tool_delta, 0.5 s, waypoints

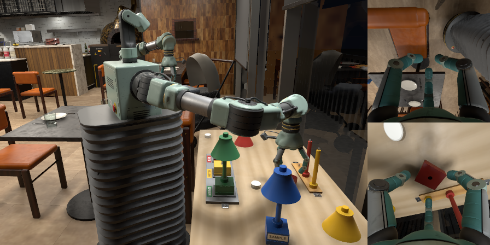R 375 490 882, 0 100 0, 81 0 58, 84, tips 0 -50 147, 43 25 147, -43 25 147. L -92 270 1601, 0 100 0, 41 0 -91, 29, tips 0 23 146, 20 -11 146, -19 -11 146. Base. Camera 559, -1 32 95, 100 3 0

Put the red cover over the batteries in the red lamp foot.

R502502546500500500501t500500500i500501500m500500500 L500500500500500500499t500500500i500500500m500500500 B500500500
